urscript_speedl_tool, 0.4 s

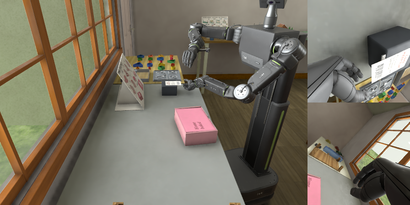R 196 392 1153, -24 82 -52, -34 -57 -74, 9, tips 13 29 104, 17 50 105, 3 50 105, -10 51 103, -23 52 92. L 219 627 1455, -48 -12 87, 6 -99 -11, 26, tips 13 -20 104, 18 -58 105, 4 -59 105, -10 -59 102, -23 -61 92. Base. Camera 706, -1 48 88, 100 2 0

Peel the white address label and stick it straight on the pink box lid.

speedl(in_tool([0.000, -0.001, 0.000, 0.00, 0.00, 0.00]), a=5) # right
rq_move(227) # right
set_thumb([0.000, 0.000, 0.000]) # right
set_index([0.000, 0.000, 0.000]) # right
set_middle([0.000, 0.000, 0.000]) # right
set_ring([0.000, 0.000, 0.000]) # right
set_little([0.000, 0.000, 0.000]) # right
speedl(in_tool([0.025, -0.007, 0.013, 0.00, 0.00, 0.00]), a=5) # left
rq_move(197) # left
set_thumb([0.000, -0.010, 0.000]) # left
set_index([0.000, 0.013, 0.000]) # left
set_middle([0.001, 0.012, 0.000]) # left
set_ring([0.000, 0.012, 0.000]) # left
set_little([0.000, 0.014, 0.000]) # left
set_base([0.000, 0.000, 0.000])
